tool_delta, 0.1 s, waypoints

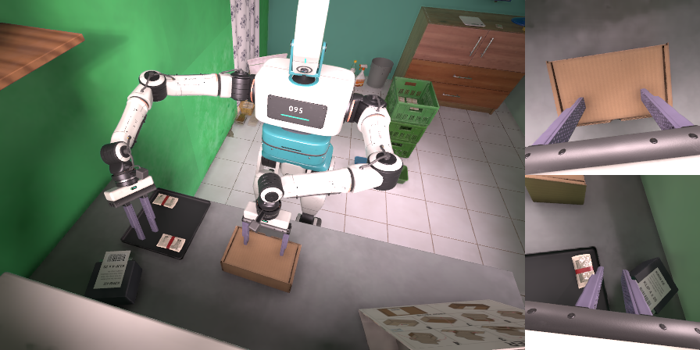R -348 752 415, 23 83 -50, -60 -29 -75, 35. L 18 792 391, -4 99 -13, -95 0 30, 109. Base. Camera 878, 1 75 66, 100 -2 0

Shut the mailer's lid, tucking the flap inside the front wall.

R450551504483506455500 L500500502500500498500 B500500500
